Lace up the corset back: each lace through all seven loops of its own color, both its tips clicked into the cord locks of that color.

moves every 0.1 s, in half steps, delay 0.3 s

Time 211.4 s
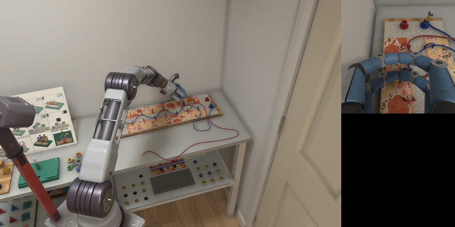C542 R501751571569570518525500403000t518496631i518505631m482506632r482494632e438664479

hold
hold
hold
hold
hold
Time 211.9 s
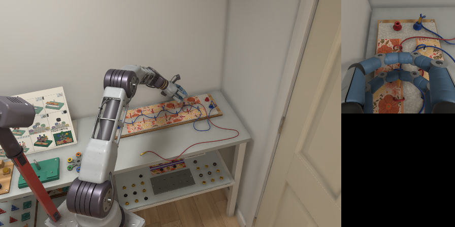C542 R502750567569570518525500403000t518496631i518505631m482506632r482494632e438660477

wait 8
R488498497
R474496493
R465498492
R471506492
R481514495
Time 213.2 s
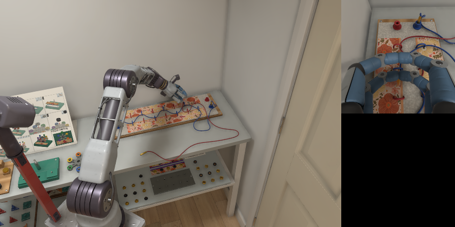C542 R500750567569570518525500403000t518496631i518505631m482506632r482494632e438660477

R493518498
R504520502
R514516504
R518518503
R515518503
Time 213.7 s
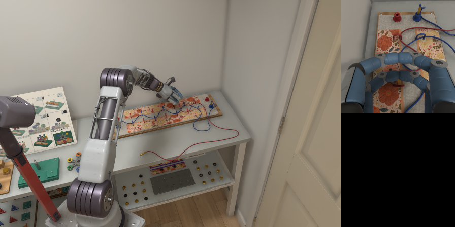C542 R495752566569570518525500403000t518496631i518505631m482506632r482494632e435658476

R507518502
R497520500
R486516496
R477510493m500467468r500533468
R479506493t500514487i500476480m500475478r500525478
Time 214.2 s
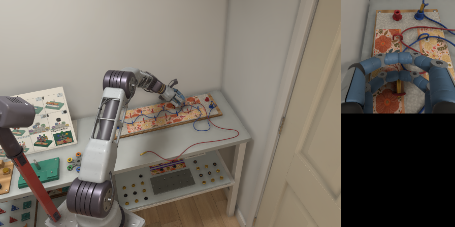C542 R498757567569570518525500403000t518496631i518505631m482506632r482494632e436662478

R489508496t500500496i500495494m500493492r500507492
R496506498t500489500i500509499m500508498r500492498
R498504501t500490501i500512500m500510498r500489498
R498502501t500492501m500511500r500488500
R500498500m500505501r500494501
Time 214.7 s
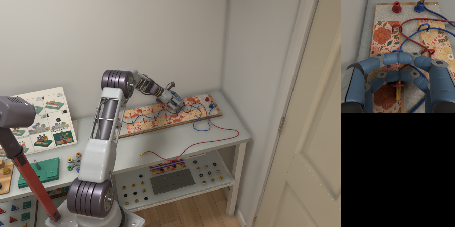C542 R495760565569570518525500403000t518493630i518505630m482507631r482494631e435662479

R500482500r500499501
R500468500
R489464496r500501500
R477476493
R468496492
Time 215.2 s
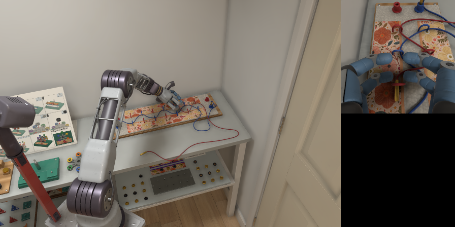C542 R494758565569570518525500403016t518484630i518516630m482517631r482483631e434661478

R471512492
R482510497
hold
hold
hold
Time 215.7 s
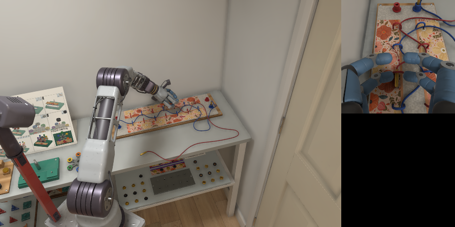C542 R489755564569570518525500403016t518484630i518516630m482516631r482484631e431657477

R500510503
R498520504t500502500i500499500m500498500r500502500
R498526504t500505500i500495500m500495500r500505500
R500522503m500495500r500505500
R498516501t500504500i500495500m500495500r500505500
Rt500503500i500495500m500495500r500505500
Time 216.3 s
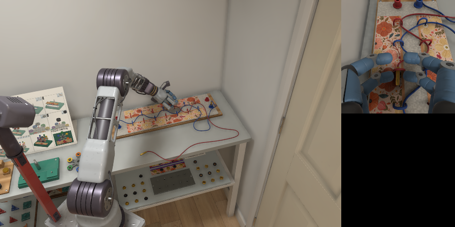C542 R488758564569570518525500403015t518485630i518516630m482515631r482485631e431659478

R500500500t500503500i500495500m500495500r500505500
Rt500503500i500495500m500495500r500505500
Rt500504500i500495500m500500499r500501499
Rt500504500m500500499
Rt500501499i500497498m500495497r500505497
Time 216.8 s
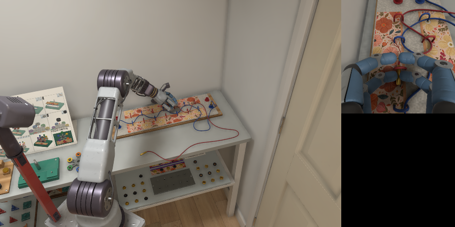C542 R488761565569570518525500403001t518491630i518508630m482509631r482491632e431661479

hold
hold
hold
R497492500
R493484498
R481486495
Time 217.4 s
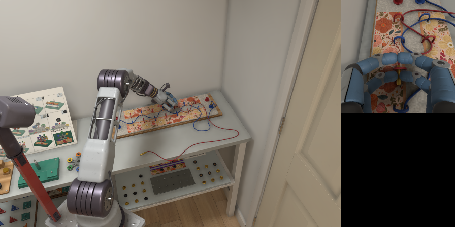C542 R488761565569571518525500403000t518492630i518505630m482510631r482491631e431661479

R473496491
R470502491
R474502493
R483506495t500499499i500501499m500497498r500502498
R495510497t500495500i500506500m500503499r500497499
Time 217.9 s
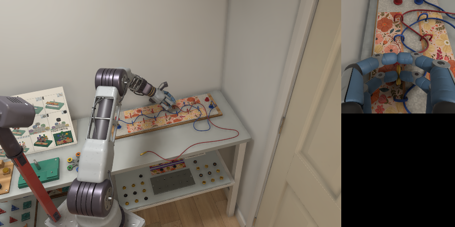C542 R484759564569571518525500403000t518492630i518505630m482510631r482491631e429658478

R502508499t500492501i500510501m500506499r500493499
R501504502i500509501m500507500r500493500
hold
R501500502t500499500m500502500r500498500
R508494501
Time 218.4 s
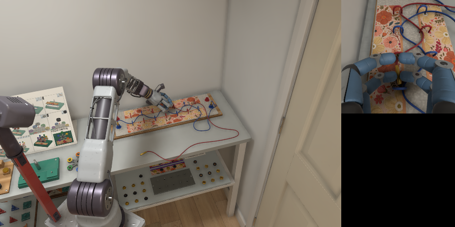C542 R481760563569571518525500403006t518488630i518510630m482512630r482489630e427658478

R515492503
R528494506
R535498508
R527500504
hold
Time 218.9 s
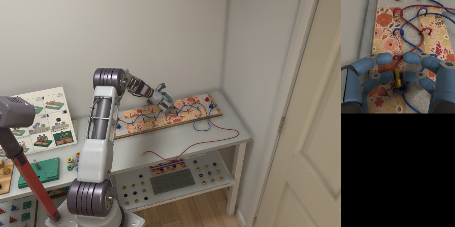C542 R482759563569571518525500403015t518484631i518516631m482516631r482484630e428658478

R500500500
hold
R498502501t500503500i500498500m500498500r500502500
R498508504t500506500i500495500m500495500r500505500
R496512508i500495500
R498510507t500504500i500495500m500495500r500505500
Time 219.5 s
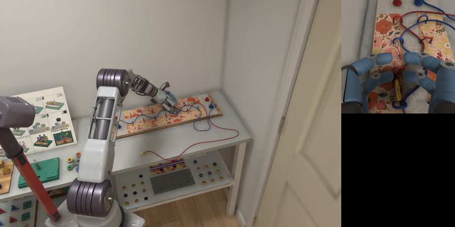C542 R487759564569571518525500403015t518484631i518516631m482516631r482484630e431659478

Rt500503500i500495500m500495500r500505500
Rt500503500i500495500m500495500r500505500
Rt500504500i500495500m500495500r500505500
Rt500504500i500496500m500496500r500504500
Rt500505496i500491495m500492495r500508495
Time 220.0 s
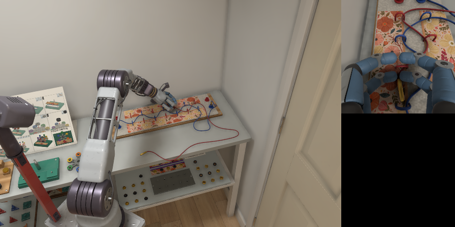C542 R487761565569571518525500403001t518491631i518509631m482509631r482491631e430661479

Rt500513490i500480485m500480485r500520485
Rt500519483i500471474m500471474r500529474
Rt500521483i500470472m500469471r500531471
Rt500520483
Rm500469471
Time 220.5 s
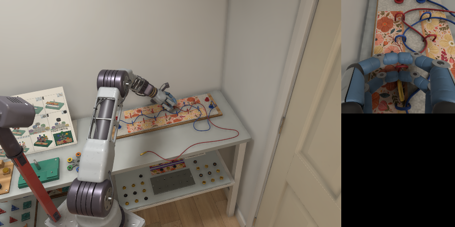C542 R487761565569571518525500403000t518495630i518505630m482507631r482493631e431661479

hold
R498490501
R498478494
R505474471
R513478443
R524490417
R528498401
R529502395
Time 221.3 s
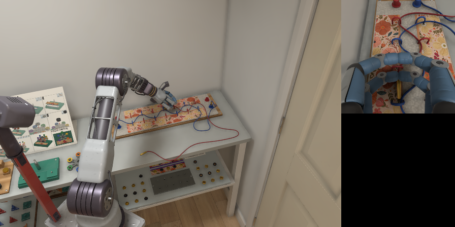C542 R487757561569570518525500403000t518496630i518505630m482506631r482494631e430657477

R523496410
R510482461
R495470517
R486470552
R484480557
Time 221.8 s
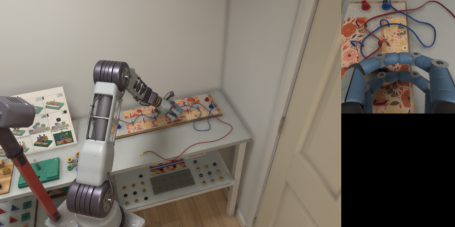C542 R493756540569571518525500403000t518496629i518505630m482506631r482494631e434643466

R490492539
hold
hold
hold
hold
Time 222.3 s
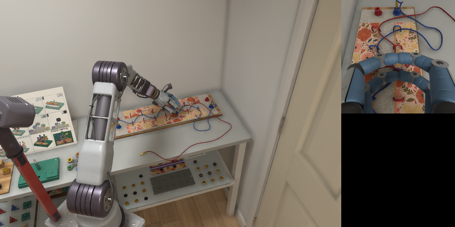C542 R491751548569571517525500403000t518496629i518505630m482506631r482494631e432644467

R496500498
R477496487
R460492478
R460496478
R473506488
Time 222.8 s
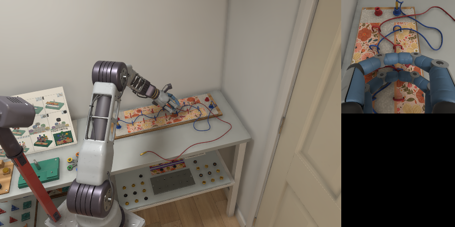C542 R491751548569571518525500403000t518496629i518505630m482506631r482494631e432644467

R486512496
R497514500
R510514503
R517512505
R522512505
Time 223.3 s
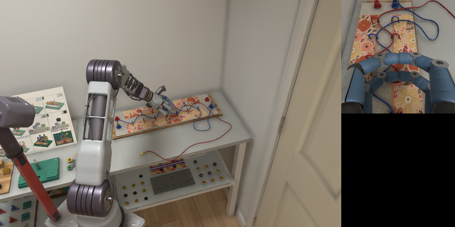C542 R483751544569571518525500403000t518496629i518505630m482506631r482494631e428642466

R522514505
R519518505
R514520504
R502520503
R490518500502500499500
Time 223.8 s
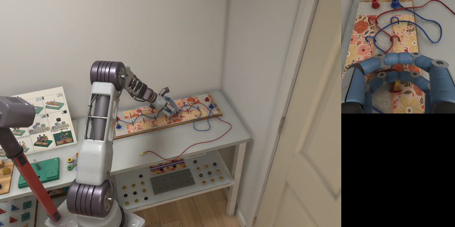C542 R487755546568571517525500403000t518496629i518505630m482506631r482494631e431644467

R476514499
R473508498t500519484i500471474
R479508499t500513489i500478482m500477480r500523480
R487508500t500500497i500496495m500494493r500506493
R494508499t500490500i500509500m500508499r500492499
